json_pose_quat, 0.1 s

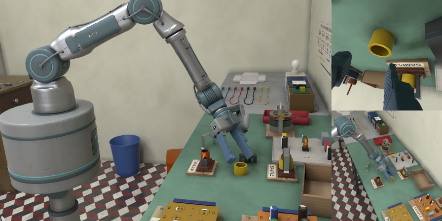R 675 -297 63, 31 -67 -67, 90 43 -1, 59. Camera 294 -1305 540, 11 95 -28, 99 -14 -6
{"arm": {"position": [0.675, -0.297, 0.063], "rotation": [0.339, 0.488, 0.774, -0.218], "gripper": 0.059}}

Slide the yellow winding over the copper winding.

{"arm": {"position": [0.674, -0.296, 0.057]}}
